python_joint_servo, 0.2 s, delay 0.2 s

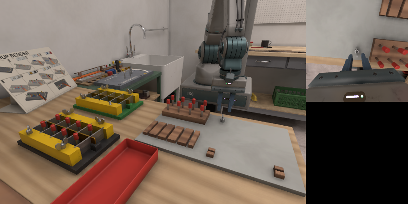R joints -24 17 -3 135 2 29 10, 380 126 72, -1 0 -100, 17 -98 0, 27. Torso joints 504. Base. Camera 1043 167 371, -81 -43 -40, -46 89 -3
arm.servo_j([-0.415, 0.296, -0.045, 2.355, 0.027, 0.502, 0.171])
arm.gripper.move(0.027)
torso.move(0.504)
base.move(0.000, 0.000, 0.000)

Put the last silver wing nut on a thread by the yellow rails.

arm.servo_j([-0.410, 0.328, -0.041, 2.362, 0.035, 0.460, 0.167])
